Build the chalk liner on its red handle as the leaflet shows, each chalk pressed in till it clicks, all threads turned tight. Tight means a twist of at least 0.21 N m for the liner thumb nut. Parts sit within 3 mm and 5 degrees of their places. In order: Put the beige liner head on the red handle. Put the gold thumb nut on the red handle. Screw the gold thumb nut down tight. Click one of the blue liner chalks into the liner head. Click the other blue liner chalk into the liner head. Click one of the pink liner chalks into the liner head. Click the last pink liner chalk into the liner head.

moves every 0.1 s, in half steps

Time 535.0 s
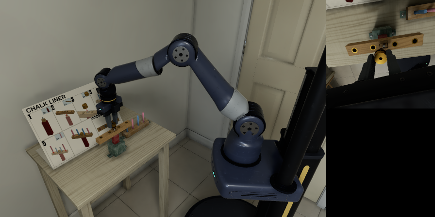C532 R443657470500600500554500584026e519563454

R502498501500500500500
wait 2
R503500503
R503504508
R501508513
R501510513
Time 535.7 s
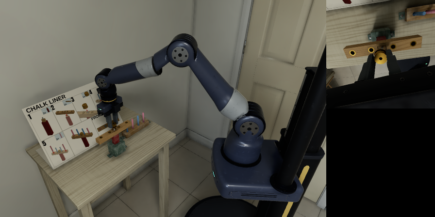C532 R443658472500600500554500584026e519564455

R500512511
R502512507
R503512503
R504510501
R503508499
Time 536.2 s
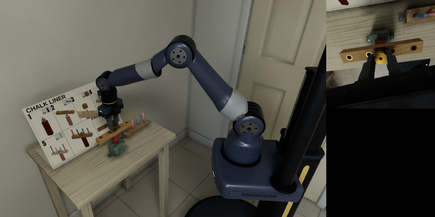C532 R443662474500600500554500584026e517565456

R502506501
R502504501
R502504501
hold
hold
R502504501500518500500
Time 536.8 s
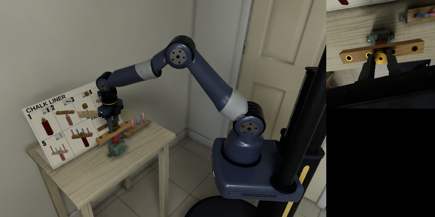C532 R443662473500600500555500584026e517566456

R502504501500542500500
R502504501502572501500
R503504499502596501500
R504504500500608500500
R504504500500610500500
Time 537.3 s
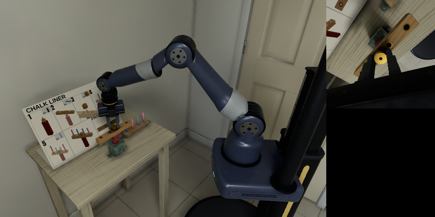C532 R443662474499600500598501520026e517565456

R503504499500610500500
R503504499501610498500
R502504501501610498500
R503504499500612500500
R503504499500610500500
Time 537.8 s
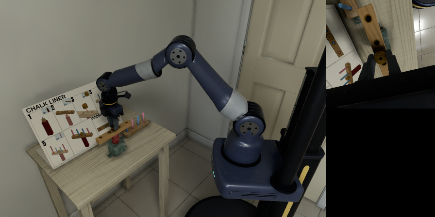C532 R443662474500600500568500427026e517565456

R503504499500610500500
R503504499500610500500
R503504499500612500500
R503504499500610500500
R502504501500610500500
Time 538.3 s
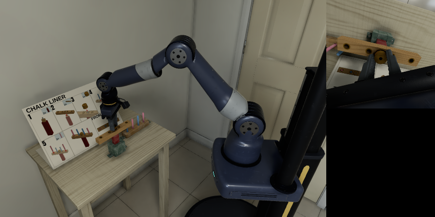C532 R443662473500600500473500404026e517565456

R502504501500610500500
R502504501500612500500
R503504499502612501500
R503504499502610501500
R502504501500610500500
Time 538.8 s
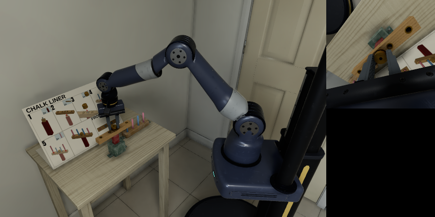C532 R443662473500600500404500473026e517565456

R502504501500612500500
R502504501500612500500
R502504501500610500500
R502504501500610500500
R502504501501610498500
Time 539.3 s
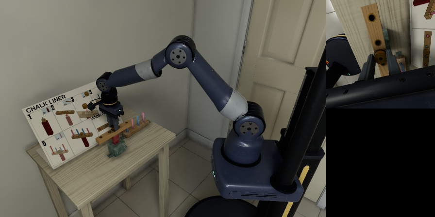C532 R443662473500600500427500568026e517566456

R502504501503610499500
R502504501502606501500
R502504501500584500500
R502504501500558500500
R502504501500530500500
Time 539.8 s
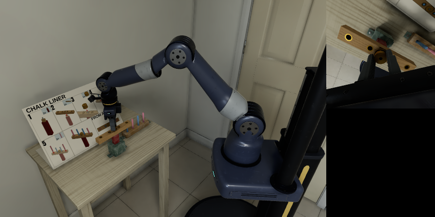C532 R443663473500600500493500600026e517566456

hold
hold
R503504499500502500510
R503504499500502500508
hold
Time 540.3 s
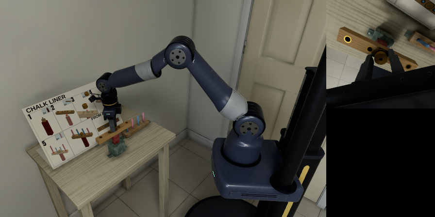C532 R443663473500600500496500600034e517566456

hold
R504498501500496500500
R502498501500478500500
R502498501500456500500
R503498499500426500500
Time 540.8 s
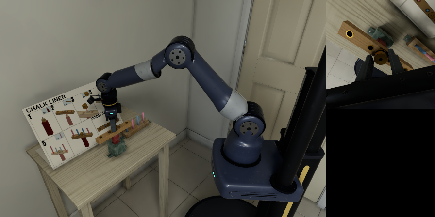C532 R443663473500600500472500596034e517566456

R503498499500400500500
R502498501500390500500
R502498501498386499500
R502498501498386499500
R502498501497386501500
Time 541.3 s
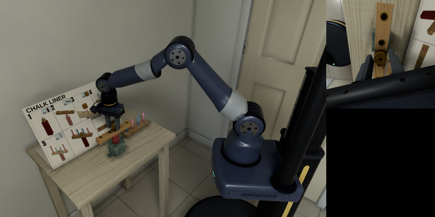C532 R443663473501600500403500524034e517566456

R503498499499388502500
R504498500500388500500
R504498500500386500500
R502498501498386499500
R502498501498386499500
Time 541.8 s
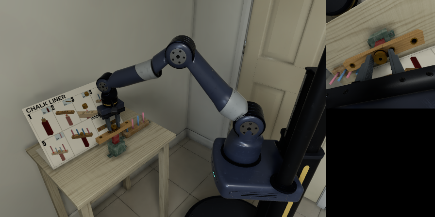C532 R443663473500600500432500426034e517566456

R502498501500386500500
R502498501500388500500
R502498501500388500500
R504500501498386499500
R504498501498386499500
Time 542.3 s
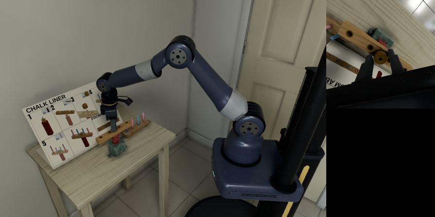C532 R444663473500600500531500405034e517566456

R502498501500386500500
R502498501500386500500
R503498499500388500500
R502498501500386500500
R502498501498386499500
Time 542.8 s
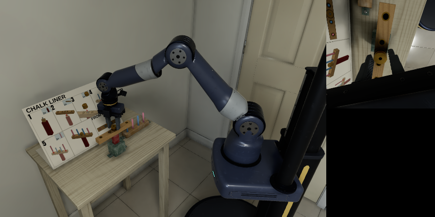C532 R443663473500600500596500471034e517565456

R502498501498386499500
R500498500499388502500
R500498500499392502500
R503498499500412500500
R502498501500440500483
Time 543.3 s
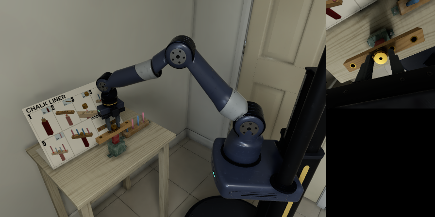C532 R443663473500600500573500568033e517566456

R502498501500468500500
hold
hold
R503500499500504500500
R503500499500522500500
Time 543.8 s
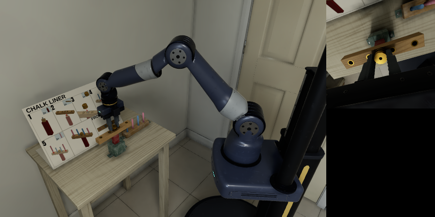C532 R443663473500600500568500573026e517566456

R502500501500546500500
R502500501500574500500
R502500501500600500500
R502500501500610500500
R502500501500612500500
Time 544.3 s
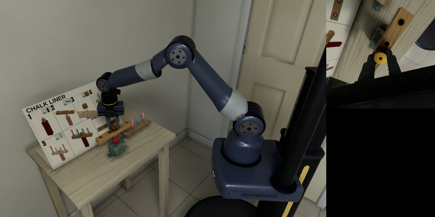C532 R443663473500600500600500498026e517566456

R502500501500614500500
R502500501502614501500
R503500499502616501500
R503500499500612500500
R502500501500614500500
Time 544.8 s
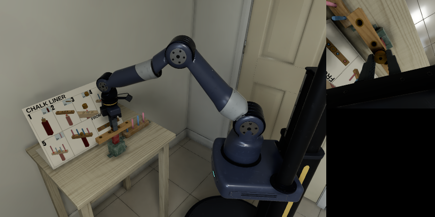C532 R443663473500600500547500412026e517565456

R502500501500614500500
R502500501500614500500
R502500501500614500500
R502500501502614501500
R502500501502614501500
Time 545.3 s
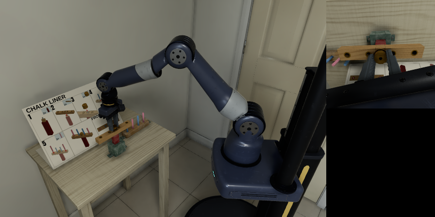C532 R443663473500600500445500416026e517566456

R502500501500614500500
R502500501500614500500
R502500501503612499500
R502500501503614499500
R502500501500614500500
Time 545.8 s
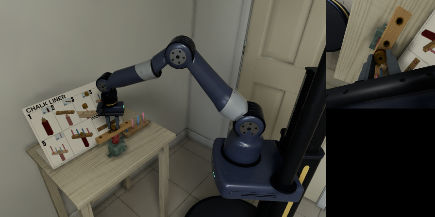C532 R443663473500600500400500508026e517566456

R502500501500614500500
R502500501502614501500
R503500499502614501500
R502500501500614500500
R502500501500608500500
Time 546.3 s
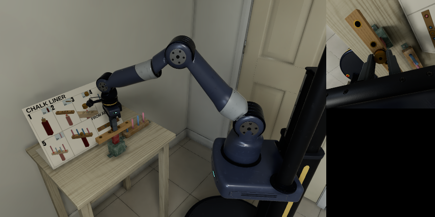C532 R443663474500600500458500591026e517566456

R502500501500586500500
R503500499502560501500
R502500501500532500500
hold
R502500501500502500500
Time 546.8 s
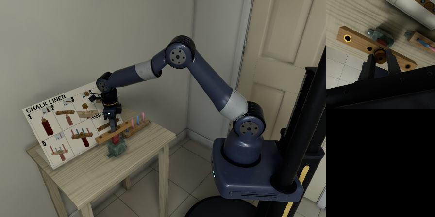C532 R443663473500600500496500600026e517566456

hold
hold
R502500501500500500510
R502500501500500500508
hold
hold
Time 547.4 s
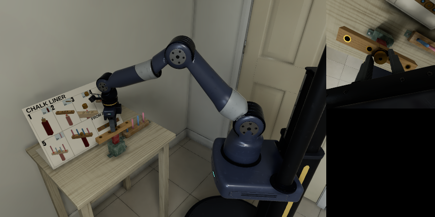C532 R443663474500600500496500600034e517566456

R503496499500496500500
R503498499500478500500
R502498501500454500500
R502498501500426500500
R502498501500400500500
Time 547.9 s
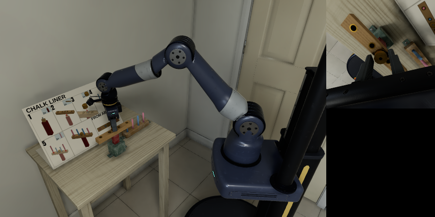C532 R443663473500600500454500589034e517566456

R502498501500390500500
R502498501498388499500
R502498501498388499500
R502500501497386501500
R502500501499386502500
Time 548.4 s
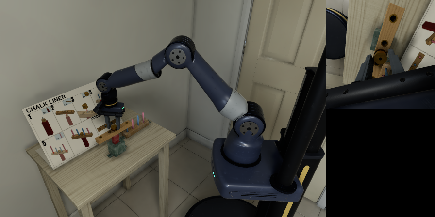C532 R443663474500600500400500503034e517566456

R502498501500386500500
R503498499500388500500
R503498499498386499500
R502498501498386499500
R502498501500388500500
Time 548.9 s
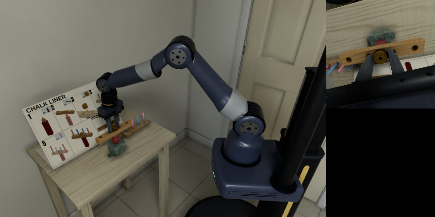C532 R443663474500600500449500414034e517566456

R502498501500386500500
R503498499500386500500
R502500501500388500500
R502498501498386499500
R502498501498386499500
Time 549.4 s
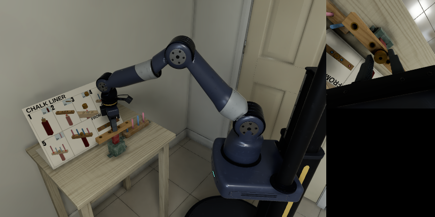C532 R443663473500600500542500409034e517566456

R502498501500388500500
R503500499500386500500
R503498499500386500500
R502498501498386499500
R502498501498386499500
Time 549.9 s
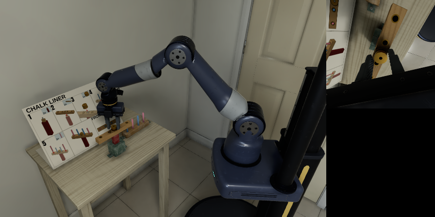C532 R443663473501600500600499503034e517566456

R502500501499386502500
R502498501499392502500
R504498501500414500500
R502498501500440500483
R503498499500468500500
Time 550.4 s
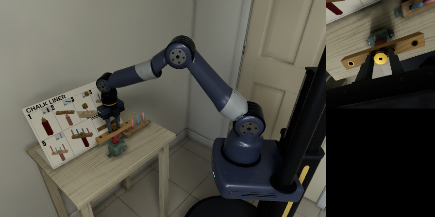C532 R443663473500600500568500573029e517566456

hold
hold
R502500501500504500500
R502500501500522500500
R502500501500544500500
